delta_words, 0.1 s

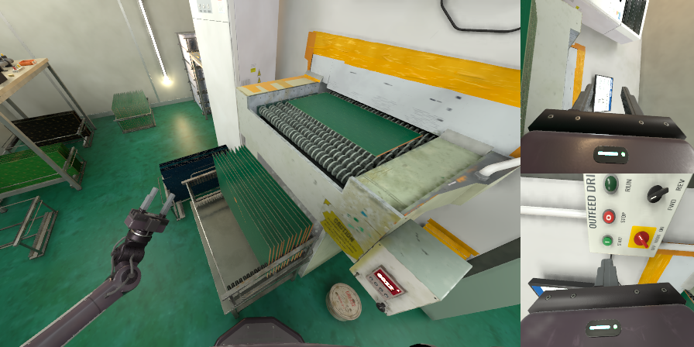R 696 -20 309, 77 -5 64, 13 99 -9, 0. L -329 466 376, 41 -49 77, -50 -83 -27, 52. Base. Head -2 44. Camera 1320, 0 70 72, 100 0 0

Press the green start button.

R right 14 up 2 away 3 tipaway 0 open 1 L right 12 up 1 away 9 tipnear 1 tipleft 1 B500500500
